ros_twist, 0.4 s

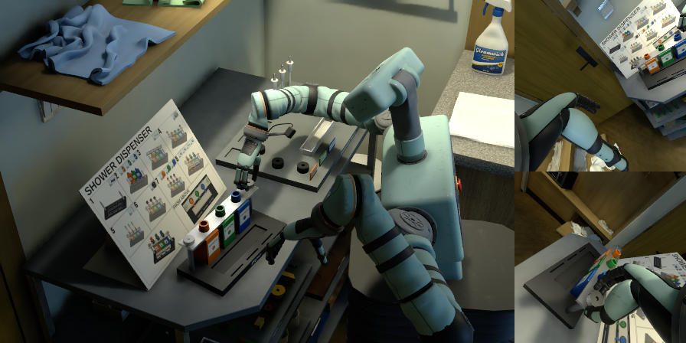R 473 -70 125, 0 -1 -100, 44 90 -1, 28, tips 13 19 104, 20 60 105, 6 60 105. L 301 383 315, 0 0 -100, -100 0 0, 81, tips 13 10 103, 18 -89 104, 3 -90 105. Base. Camera 204 1410 1329, 13 -78 -61, -99 -15 -2

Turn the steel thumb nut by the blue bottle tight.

right_twist: {linear: {x: 0.000, y: 0.002, z: 0.001}, angular: {x: 0.01, y: 0.00, z: 0.68}}
right_gripper: {position: 0.007}
right_thumb: {thumb_x: 0.003, thumb_y: 0.020, thumb_z: -0.005}
right_index: {index_x: 0.000, index_y: -0.005, index_z: 0.000}
right_middle: {middle_x: -0.003, middle_y: -0.009, middle_z: -0.002}
left_twist: {linear: {x: 0.001, y: 0.001, z: 0.000}, angular: {x: 0.00, y: 0.00, z: 0.00}}
left_gripper: {position: 0.081}
left_thumb: {thumb_x: 0.000, thumb_y: 0.000, thumb_z: 0.000}
left_index: {index_x: 0.000, index_y: 0.000, index_z: 0.000}
left_middle: {middle_x: 0.000, middle_y: 0.000, middle_z: 0.000}
cmd_vel: {linear: {x: 0.000, y: 0.000}, angular: {z: 0.000}}
